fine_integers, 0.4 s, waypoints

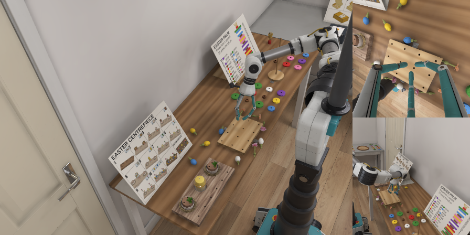R 425 -251 94, 4 33 -94, -18 -93 -33, 24, tips 0 -19 200, 16 9 200, -16 9 199. Base. Camera -103 916 1388, 45 -55 -70, -83 -55 -10
42496,-25122,9389,-27927,2580,-132,2446,0,-1903,19954,1610,902,19982,-1596,915,19942,0,0,0

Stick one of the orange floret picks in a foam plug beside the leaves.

45633,-38555,7426,-26569,842,-165,2440,0,-1867,20001,1620,900,19989,-1629,922,20004,-2,-7,-3
